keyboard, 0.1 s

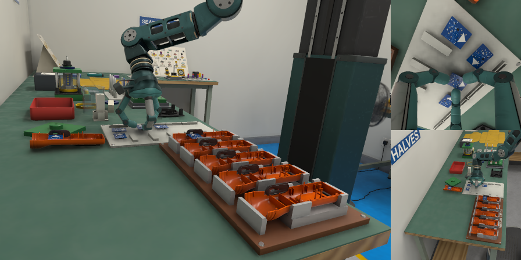R -132 217 747, 0 100 0, -50 0 87, 29, tips 0 -22 135, 20 12 136, -20 11 136. Base. Camera 225, 2 27 96, 100 -8 0

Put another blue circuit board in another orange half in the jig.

> d1 r16 s1 x15
